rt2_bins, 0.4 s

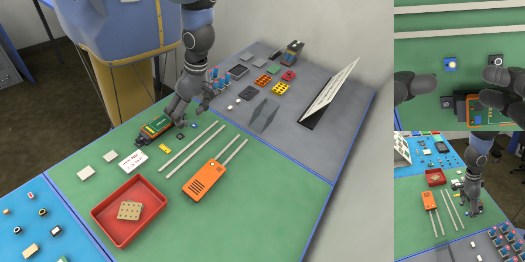R 548 -90 843, 0 -2 -100, 4 -100 2, 48, tips 0 -36 159, 15 34 160, -15 34 160. Camera 908 -416 1325, -47 47 -75, 64 76 8

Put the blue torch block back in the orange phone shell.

0 133 137 108 128 127 145 175 128 128 128 128 128 128 128 128 128
